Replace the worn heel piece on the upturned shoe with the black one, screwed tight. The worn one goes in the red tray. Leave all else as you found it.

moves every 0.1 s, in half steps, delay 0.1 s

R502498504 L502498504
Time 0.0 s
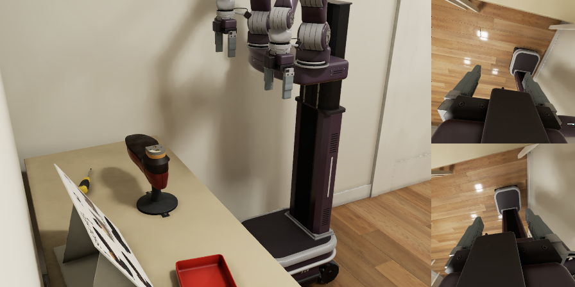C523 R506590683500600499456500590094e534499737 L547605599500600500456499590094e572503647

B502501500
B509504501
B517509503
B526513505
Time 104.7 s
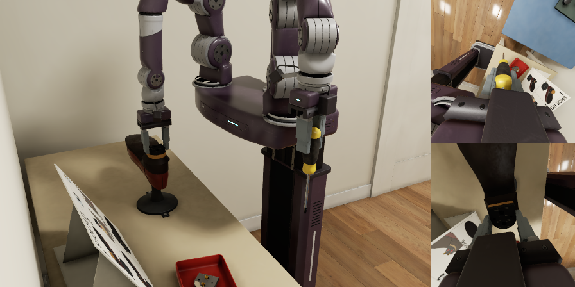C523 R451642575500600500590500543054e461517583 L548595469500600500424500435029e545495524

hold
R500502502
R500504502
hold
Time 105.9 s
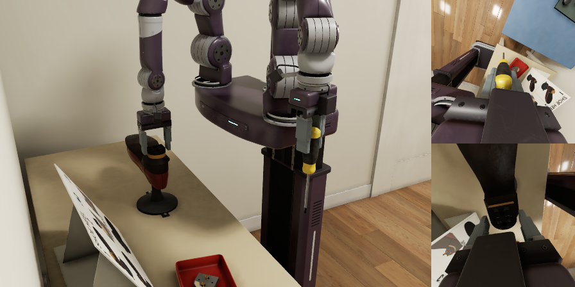C523 R451643575500600500590500543066e461518583 L548595469500600500424500435029e545495524

R500470502
R500460502
R511464481500492498460
R527476441500478498460
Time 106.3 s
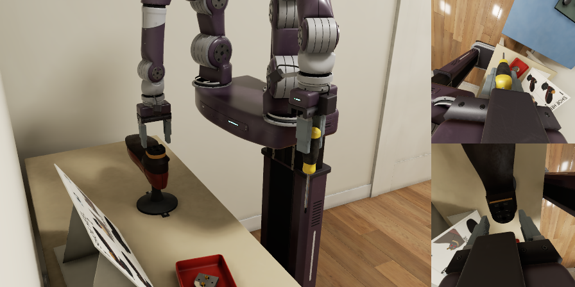C523 R451636574499600500590500544066e465513585 L548595469500600500424500435029e545495524

R539498412500468500460
R543524400500468500486
R545542396498472498500
R545550400498476498500
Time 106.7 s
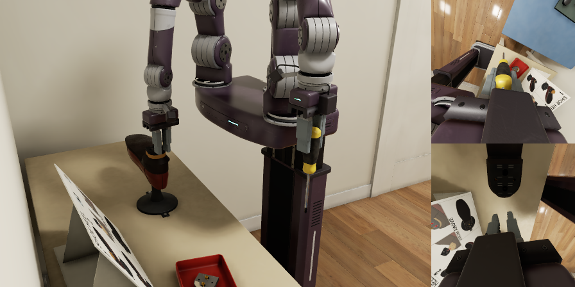C523 R459638556499600501579500562019e471514576 L548595469500600500424500435029e545495524

R545552402498480498500
R545554402496486498500
R545556402
R545556404496500500500
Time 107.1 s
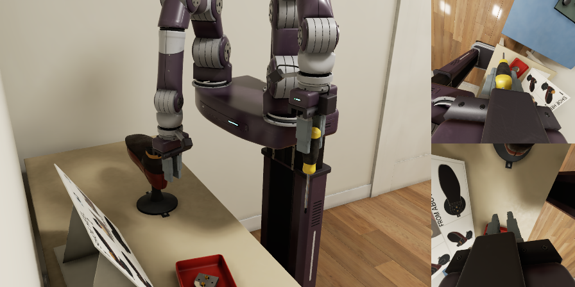C523 R468649534500600501570499571019e476525558 L548595469500600500424500435029e545495524

R545556404498508500500
R545558402498518500500
R543558404496524500500
R543560406496526500500
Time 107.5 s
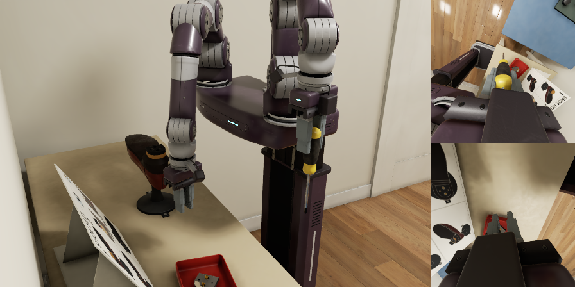C523 R478661513499600502576499565019e482540544 L548595469500600500424500435029e545495524

R541564410496526500500
R541570412496526500500
R534568426496522500500
R525560447498516500500
